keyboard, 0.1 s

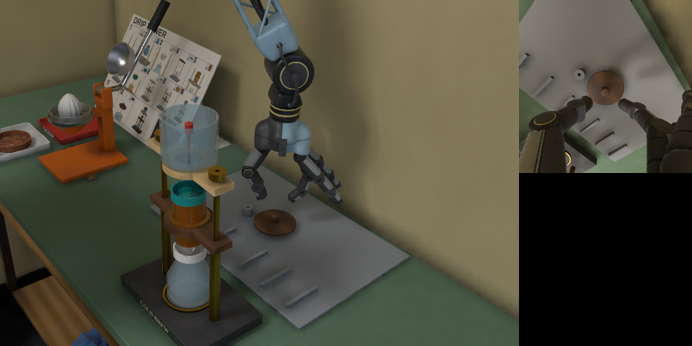R 76 674 1058, 0 100 0, 100 0 -4, 44, tips 0 -34 176, 30 124 157, 0 33 178, -30 124 157. Base. Camera 771, 3 51 86, 100 -6 0

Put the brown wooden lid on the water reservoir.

> f7 x6 thumb 0 3 0 middle 0 -2 0
